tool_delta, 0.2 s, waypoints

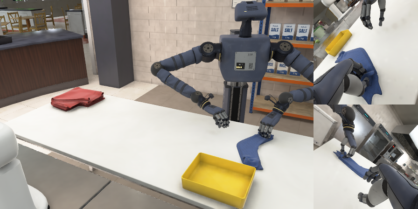R 348 726 1320, 31 88 -35, 58 -47 -66, 38, tips 15 20 124, 21 73 126, 4 73 125, -13 74 122, -28 76 109. L 573 767 1277, -1 100 0, 87 1 49, 0, tips 17 -50 117, 20 -64 123, 4 -62 123, -12 -65 121, -28 -67 109. Base. Camera 783, -1 41 91, 100 4 0

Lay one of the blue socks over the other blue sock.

R500500500500500500499t500500500i500500500m500500500l500500500 L499496501500500500500t503480488i500517495m501508498r500503500l501503500 B500500500
